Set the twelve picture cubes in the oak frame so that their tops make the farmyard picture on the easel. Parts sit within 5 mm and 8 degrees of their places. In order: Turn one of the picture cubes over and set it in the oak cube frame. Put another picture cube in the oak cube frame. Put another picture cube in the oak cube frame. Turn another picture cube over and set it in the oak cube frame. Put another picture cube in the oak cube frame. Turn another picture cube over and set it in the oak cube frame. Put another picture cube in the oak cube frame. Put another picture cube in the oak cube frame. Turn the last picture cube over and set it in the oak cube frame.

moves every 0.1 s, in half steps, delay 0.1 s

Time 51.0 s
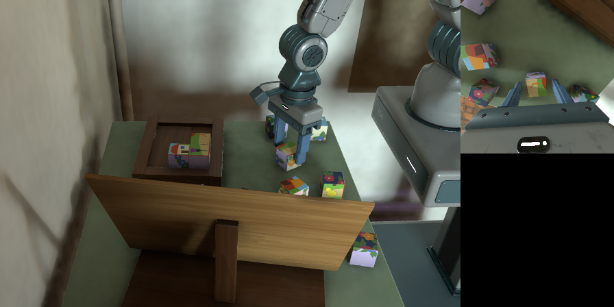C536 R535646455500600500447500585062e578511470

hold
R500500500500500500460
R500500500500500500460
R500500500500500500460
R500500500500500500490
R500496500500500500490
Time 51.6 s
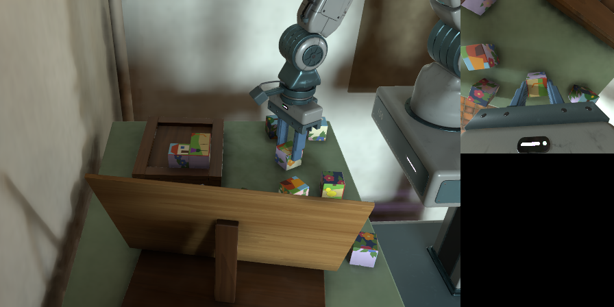C536 R535646455500600500447500585039e578511470

R500486500500500500490
R496468501500496500500
R481442504500488500500
R457428509500474498500
R421438517500452498500
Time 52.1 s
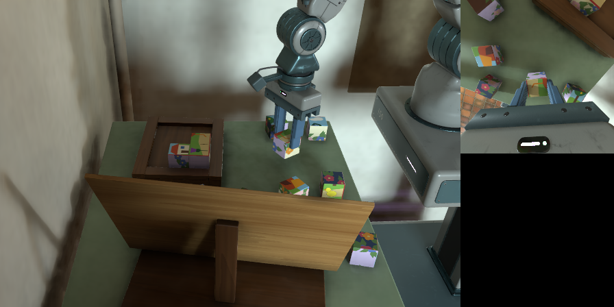C536 R532637455500600500441500581039e583509472

R388460525502432500500
R368482528502420500500
R366494528500418500500
R378500525500426500500
R405500521502440502500
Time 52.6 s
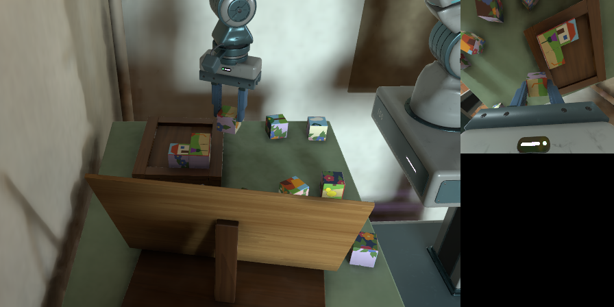C536 R500629461501600500404501527039e570515479

R442500511502462502500
R473500505500482502500
R490500503
hold
hold
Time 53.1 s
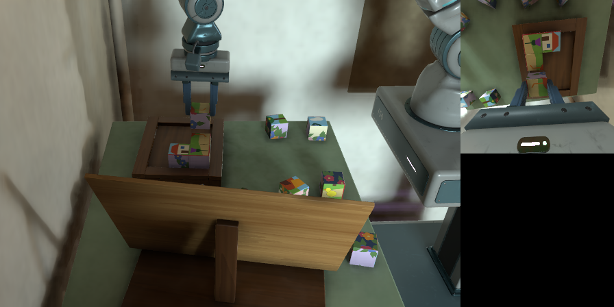C536 R489629464500600500400500502039e560522483

hold
R502504500
R502510500498500500500
R500516502
R500522500
R500524498
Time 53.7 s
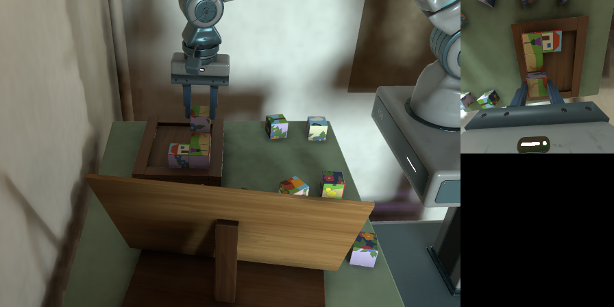C536 R489632464500600499400500502039e559523484

R500524496
R500524496
R500522496
R500518496
R502518496
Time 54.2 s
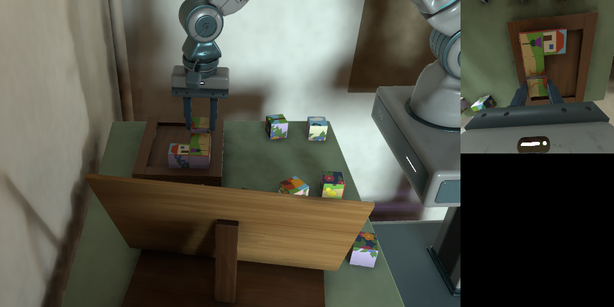C536 R489638463500600499400500502039e556526483

R504516497
R506510497
R504504497
R502504498
hold
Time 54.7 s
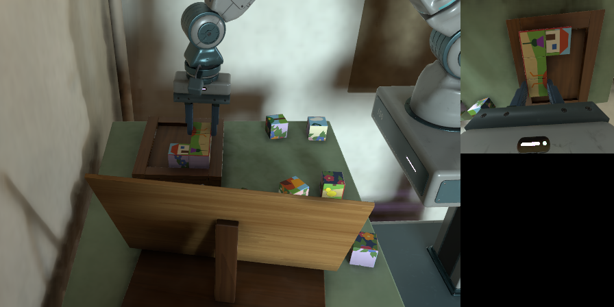C536 R489641463500600499400500502039e556527483

hold
R502502496500500500523
hold
hold
hold
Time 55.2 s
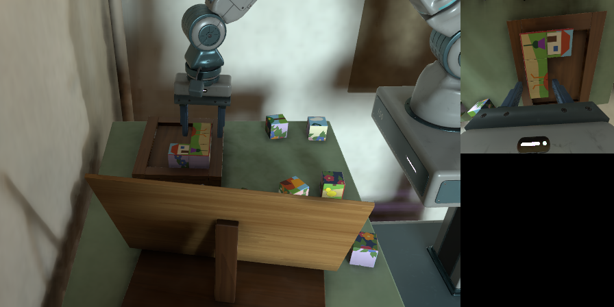C536 R490642463500600499400500502062e556527483

R500496500
R500486500
R497476494500498500500
R487472472500488500500
R474474446500478500500
R458486412500464498500
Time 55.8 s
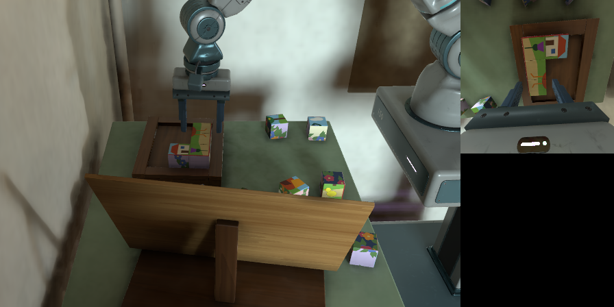C536 R489637460500600499400500498062e556526482

R447496387502452498500
R439502370502448500500
R441500370502448502500
R449504391500456502500
R462508415500466500500
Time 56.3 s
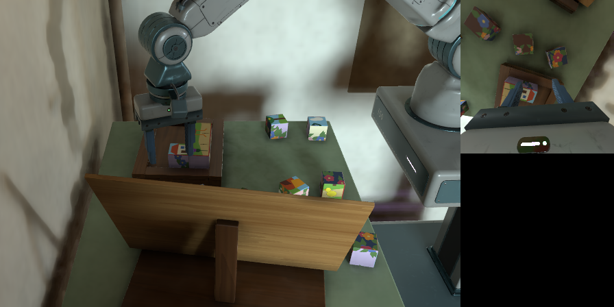C536 R475635430500600500410501457062e545540469

R478512451500480500500
R489516478500490502500
R497510496
hold
hold
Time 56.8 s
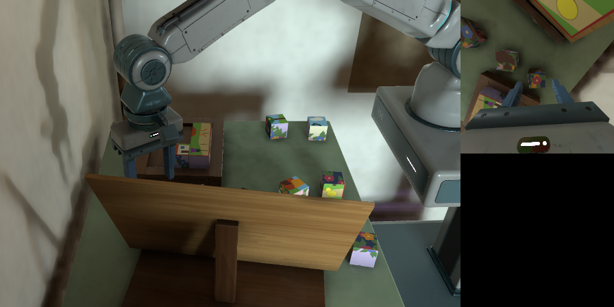C536 R469639418500600500419500442062e540551461

hold
R500506502
R500514502500498500500
R500530502
R500540502
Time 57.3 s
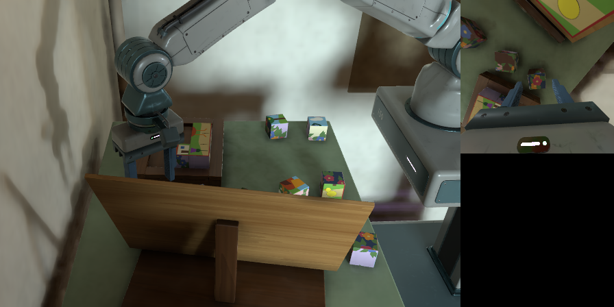C536 R469640418500600500419500441062e540552461

R500534502
R500520500
R500508500
hold
hold
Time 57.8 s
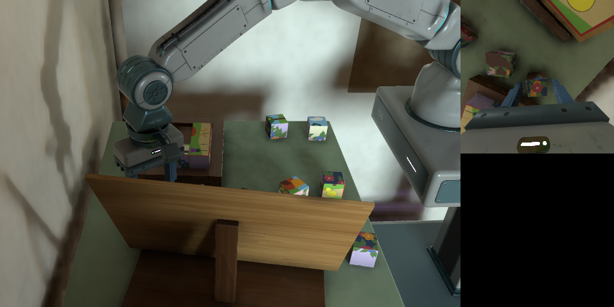C536 R469647418500600500419500441062e539555461

hold
R500500500500500500460
R500500500500500500460
R500500500500500500460
R500500500500500500490
R500494498500500500490
